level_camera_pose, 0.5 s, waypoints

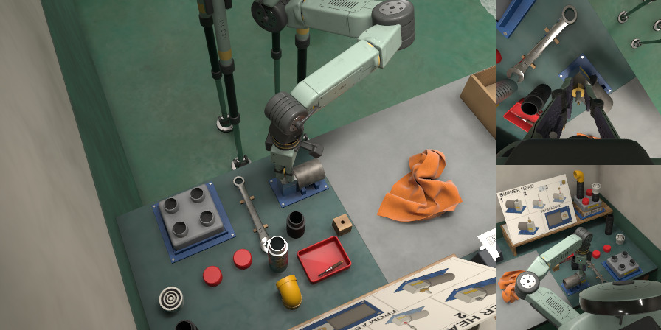R 22 1074 595, 0 100 0, 32 0 95, 18. Camera 1184, -6 87 50, 100 7 0
R506768399500600500532500595018

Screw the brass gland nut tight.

R506768399500600500599500515000
